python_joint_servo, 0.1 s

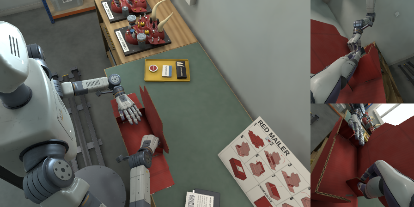R joints 34 46 -80 115 14 -36 16, 415 -64 59, 32 1 -95, 39 91 14, 0, tips 16 43 122, 17 54 123, 7 45 63, -10 43 56, -22 42 51. L joints -7 18 0 83 93 -82 -94, 356 145 10, -3 -60 -80, -20 79 -58, 28, tips 52 -105 74, 27 -144 96, 4 -153 102, -17 -145 98, -39 -123 86. Torso joints 870. Camera 254 -497 1181, 20 50 -84, 93 -37 0
right.servo_j([0.587, 0.801, -1.397, 2.001, 0.241, -0.626, 0.272])
right.gripper.move(0.000)
right.move_thumb(0.016, 0.043, 0.122)
right.move_index(0.017, 0.054, 0.123)
right.move_middle(0.007, 0.045, 0.063)
right.move_ring(-0.010, 0.043, 0.056)
right.move_little(-0.022, 0.042, 0.051)
left.servo_j([-0.119, 0.311, -0.006, 1.446, 1.617, -1.438, -1.634])
left.gripper.move(0.028)
left.move_thumb(0.052, -0.105, 0.074)
left.move_index(0.027, -0.144, 0.096)
left.move_middle(0.004, -0.153, 0.102)
left.move_ring(-0.017, -0.145, 0.098)
left.move_little(-0.039, -0.123, 0.086)
torso.move(0.870)

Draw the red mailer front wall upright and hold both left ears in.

right.servo_j([0.600, 0.800, -1.402, 1.994, 0.262, -0.626, 0.265])
right.move_thumb(0.017, 0.049, 0.120)
right.move_index(0.019, 0.045, 0.120)
right.move_ring(-0.010, 0.043, 0.055)
right.move_little(-0.021, 0.042, 0.051)
left.servo_j([-0.107, 0.308, -0.015, 1.415, 1.608, -1.440, -1.630])
left.gripper.move(0.030)
left.move_thumb(0.054, -0.103, 0.077)
left.move_little(-0.042, -0.123, 0.083)
torso.move(0.869)
